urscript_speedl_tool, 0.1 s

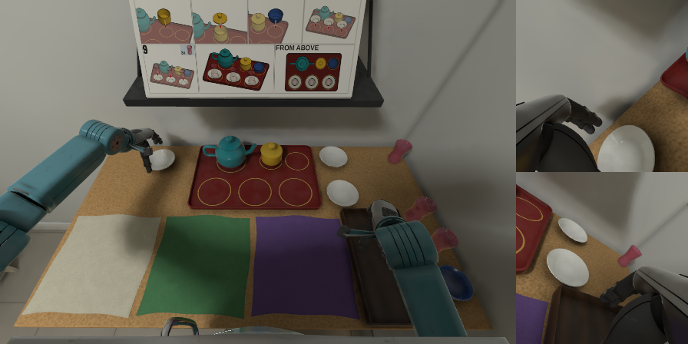R 279 540 241, 4 100 8, 49 -9 87, 94, tips 15 -9 124, 21 99 126, 5 102 125. L -342 548 500, 0 100 7, 0 7 -100, 96, tips 15 12 123, 21 -106 124, 4 -106 126. Base. Head 0 52. Camera 613, 0 79 61, 100 0 0

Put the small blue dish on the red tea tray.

speedl(in_tool([-0.079, -0.038, 0.007, 0.08, -0.06, 0.17]), a=5) # right
rq_move(4) # right
set_thumb([0.000, 0.000, 0.000]) # right
set_index([0.000, 0.000, 0.000]) # right
set_middle([0.000, 0.000, 0.000]) # right
speedl(in_tool([0.000, 0.000, 0.000, 0.00, 0.00, 0.00]), a=5) # left
rq_move(0) # left
set_thumb([0.000, 0.000, 0.000]) # left
set_index([0.000, 0.000, 0.000]) # left
set_middle([0.000, 0.000, 0.000]) # left
set_base([0.000, 0.000, 0.00])
set_head([0.00, 0.00])
